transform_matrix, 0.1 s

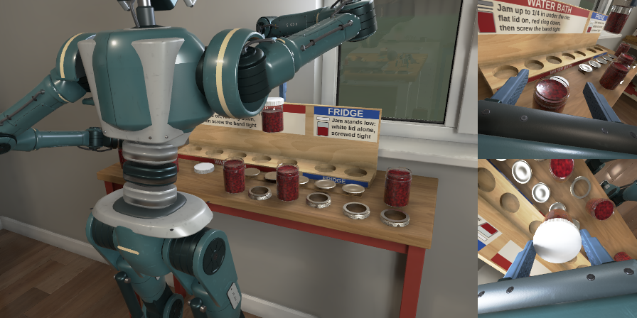R 421 -121 274, -3 -4 -100, -86 50 1, 70. L 325 266 127, 69 -70 -17, -72 -70 -1, 88. Base. Camera -656 -590 531, 82 45 -36, 47 -88 -5
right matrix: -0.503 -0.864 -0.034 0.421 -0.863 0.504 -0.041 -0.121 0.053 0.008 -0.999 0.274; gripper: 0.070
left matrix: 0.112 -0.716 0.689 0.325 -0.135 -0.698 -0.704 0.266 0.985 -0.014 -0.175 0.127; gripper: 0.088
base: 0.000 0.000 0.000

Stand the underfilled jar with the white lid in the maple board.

right matrix: -0.160 -0.987 -0.015 0.440 -0.985 0.161 -0.059 -0.172 0.061 0.005 -0.998 0.275; gripper: 0.061
left matrix: 0.115 -0.711 0.694 0.323 -0.134 -0.703 -0.698 0.277 0.984 -0.013 -0.176 0.119
